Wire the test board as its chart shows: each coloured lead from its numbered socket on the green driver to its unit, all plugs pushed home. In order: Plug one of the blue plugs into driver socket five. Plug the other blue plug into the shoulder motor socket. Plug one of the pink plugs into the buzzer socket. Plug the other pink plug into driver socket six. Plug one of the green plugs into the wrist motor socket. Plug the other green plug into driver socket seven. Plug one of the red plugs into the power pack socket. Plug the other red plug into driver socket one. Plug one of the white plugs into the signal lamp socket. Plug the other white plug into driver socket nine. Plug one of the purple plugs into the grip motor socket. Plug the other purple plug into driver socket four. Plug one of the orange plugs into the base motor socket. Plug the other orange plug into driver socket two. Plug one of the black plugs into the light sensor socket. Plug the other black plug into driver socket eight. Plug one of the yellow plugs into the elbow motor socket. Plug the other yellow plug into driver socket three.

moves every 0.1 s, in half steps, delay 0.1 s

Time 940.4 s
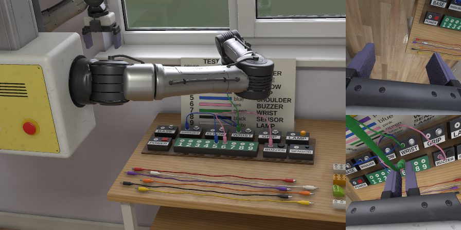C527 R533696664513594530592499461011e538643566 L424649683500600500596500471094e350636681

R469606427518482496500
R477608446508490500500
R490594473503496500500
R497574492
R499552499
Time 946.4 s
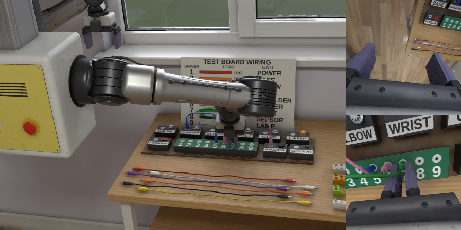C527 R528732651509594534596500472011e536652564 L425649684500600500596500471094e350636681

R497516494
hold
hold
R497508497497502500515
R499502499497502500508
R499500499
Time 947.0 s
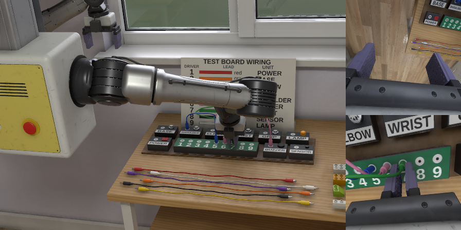C527 R528733651510594534596500472011e536653563 L425649684500600500596500471094e350636681

hold
hold
hold
R499492499
R496482493
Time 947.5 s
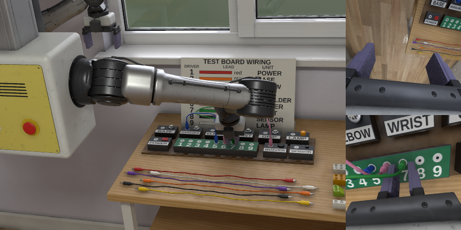C527 R528733651510594533596500472019e536652563 L425649683500600500596500471094e350636681

R487460476499500501500
R474440461494506503500
R455442455480526509500
R436458459465544516500
R422474468458552523500
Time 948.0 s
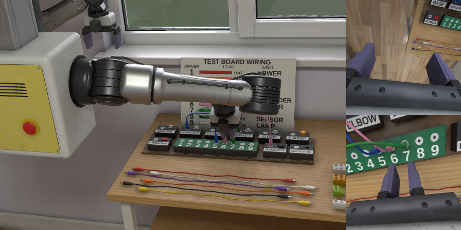C527 R520721642509597522591501460019e537647559 L425649683500600500596500471094e350636681

R419484473459556527500e496506544
R419492476461556531500
R419494479465556536500
R416500482469556540500
R415502483473556541500
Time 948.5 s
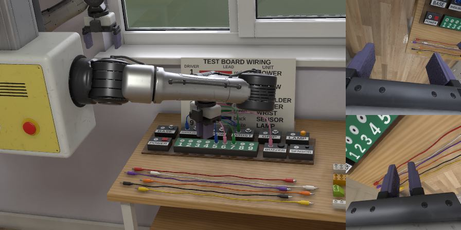C527 R499717635483598488560501420019e536651568 L425649684500600500596500471094e350636681

R415508486478556545500
R417510488483556548500
R419516490489556548500
R419522493493558550500
R419532496499556550500
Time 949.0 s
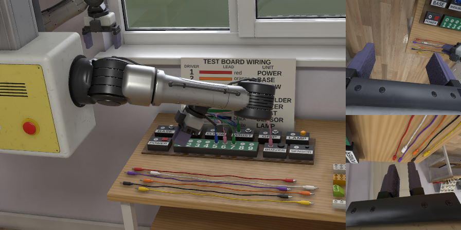C527 R476720632439579493511500401019e535657563 L425649683500600500596500471094e350636681

R425538496504554547500
R436546502506544537500
R449552503504530524500
R467540504504516513500
R483520503
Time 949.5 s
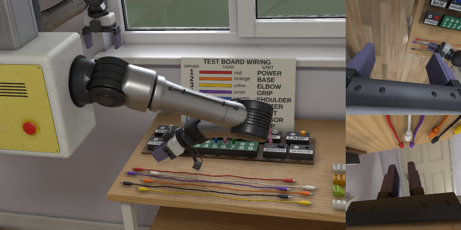C527 R459732631419555522473499404019e530668558 L424649683500600500596500471094e350636681

R497508503
hold
hold
hold
R493500501
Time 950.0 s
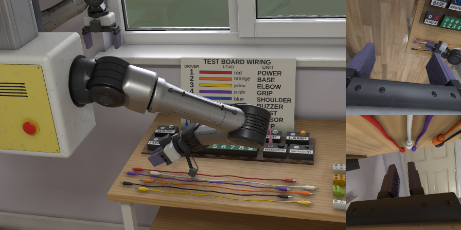C527 R458733632419554524472500404019e530669558 L424649683500600500596500471094e350636681

R480502506500498500500e497504517
R452510514500494500500e489518537
R434520522500492500500
R439530519500494500500
R463534511500496500500
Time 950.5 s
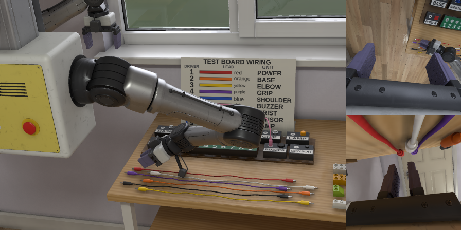C527 R446737636418554520476500403019e526675567 L424649684500600500596500471094e350636681

R486528503
R496516501
R500508500
R500502500
hold
hold
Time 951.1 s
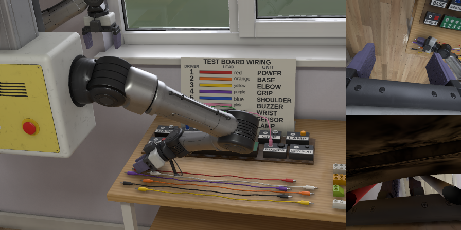C527 R444741636418553519477500403019e524678568 L425649683500600500596500471094e350636681

R500502500500500500481
hold
hold
hold
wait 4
R499494499
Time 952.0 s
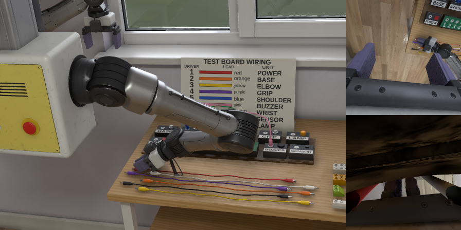C527 R444741636418553519477500403011e524678568 L425649683500600500596500471094e350636681

R499484499500498497500
R500462503497486486500
R503446508496472470500
R503442514497458458500
R503448514497450449500
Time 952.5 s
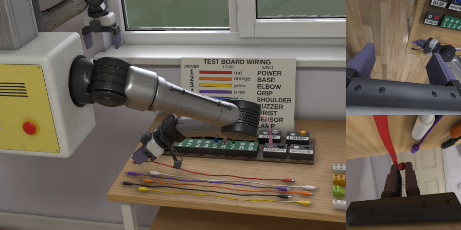C527 R444731637427569504496501400011e527669578 L425649683500600500596500471094e350636681

R504454516501448445500
R509456517507448445500
R513464521514448446500e482456584
R518474524518448448500
R520486525524448450500
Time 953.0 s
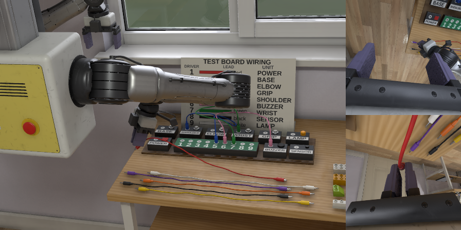C527 R447721642473595488543501410011e523658600 L425649683500600500596500471094e350636681

R519498527528448452500
R517508525532448456500
R514514525535448459500
R514520523539448463500e487494521
R514524523544448467500
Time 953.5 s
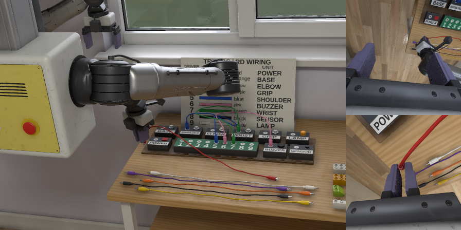C527 R451723649512598516580500441011e517655610 L424649683500600500596500471094e350636681

R514526523547448473500
R514526528547452479500
R521524552532468487500e504504493
R527522578514484494500e496494510
R524510578504496499500e492490517
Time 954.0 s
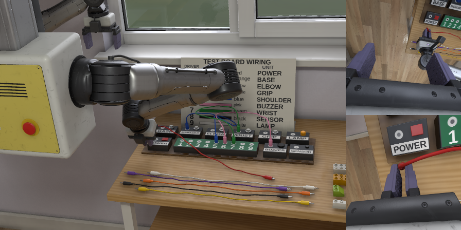C527 R457730662516584551596499472011e517657609 L425649683500600500596500471094e350636681

R517504554e493492513
R510502530e497492508
R504502516
R503504508
R500508503
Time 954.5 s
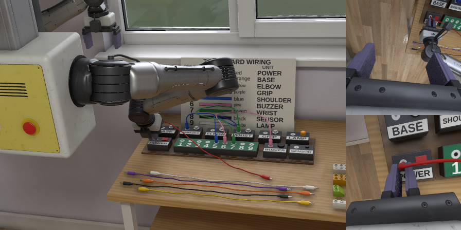C527 R459731670516584552596499472011e516655611 L424649683500600500596500471094e350636681

R500510500
R500508497
R499506499
R499504499500500500500
hold
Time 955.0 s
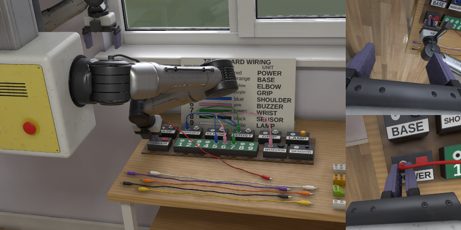C527 R459732670516584552596499472011e516656611 L425649683500600500596500471094e350636681

hold
R500508497
R500512497496500501500
R500514497494500503500
R500516494493500501500
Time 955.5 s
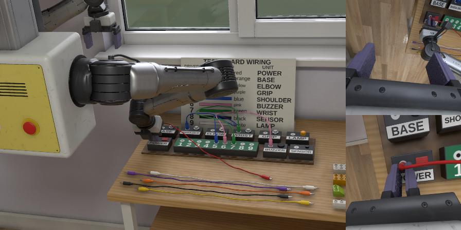C527 R459733670516584551596500472011e515657611 L425649684500600500596500471094e350636681

R500518494
R500518492496500501500
hold
R500514492
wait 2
R500508494496500501514
R500502497496500501509
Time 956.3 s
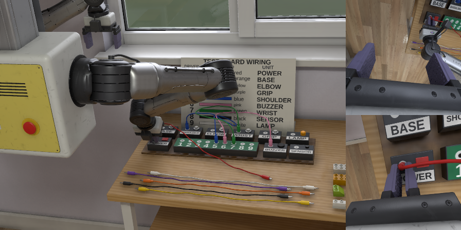C527 R459734670515585551596500472011e515657611 L425649684500600500596500471094e350636681

R499502499
R499502499497500500500
hold
R500498500
R499492496
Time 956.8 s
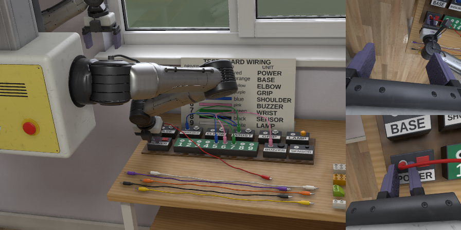C527 R459734670515586549596500472020e515657611 L425649683500600500596500471094e350636681

R499482487
R503460469
R513440450497494500500e535458470
R541440433484474501500e558432442
R572454425472452503500e572410413
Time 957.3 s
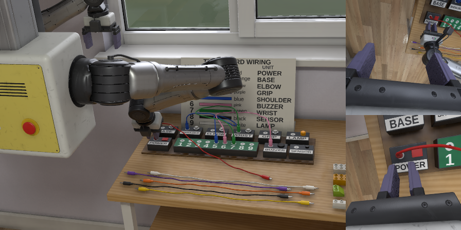C527 R461724662512587548597499476020e523648604 L424649683500600500596500471094e350636681

R589470427463444503500
R593480437459444502500
R595490444453446496500
R600494444448448490500e517466458
R604498443443450483500e510494470
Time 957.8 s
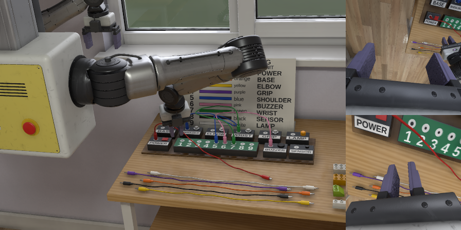C527 R485718645498599515597499526020e535630585 L424649683500600500596500471094e350636681

R603502444442454476500e503504492
R600508447440458469500e496510513
R597510450442462465500e490516527
R595516450442468459500e490524527
R592520450445470454500e483532540
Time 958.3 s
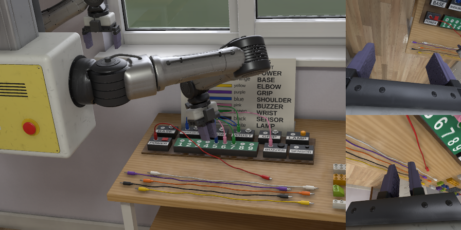C527 R512719631526591467579500561020e534634587 L425649683500600500596500471094e350636681

R586528453446472449500
R582534457447476448500
R572544462460484458500
R556548466474490472500
R538540476487494484500e492538503
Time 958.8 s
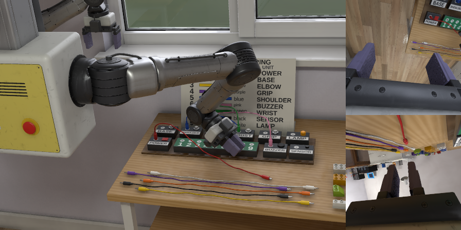C527 R533728619565552444565500576020e528644598 L424649684500600500596500471094e350636681

R520524489e499528493
R507510496e501516490
Re500504497
hold
R500502500
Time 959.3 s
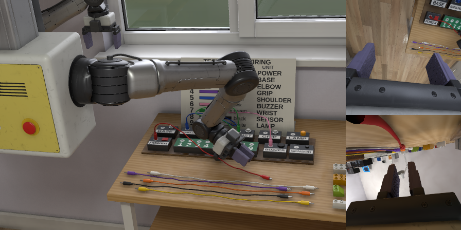C527 R537733616568547444564500577020e528647596 L425649683500600500596500471094e350636681

hold
R504502496
R513502490
R534508472500498500500
R556518454500496500500e521510445
R554528455e515524448
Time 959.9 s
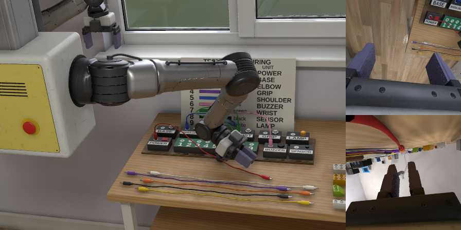C527 R542734613569547445563500578020e530648590 L424649684500600500596500471094e350636681

R535534470e506530466
R516530490e499526484
R504520496e497516497
hold
R500502500
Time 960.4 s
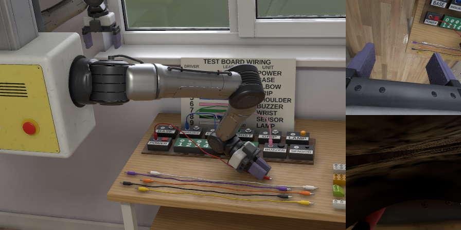C527 R549741607569547445562500578020e531653586 L425649683500600500596500471094e350636681

hold
hold
R500500500500500500481
hold
hold
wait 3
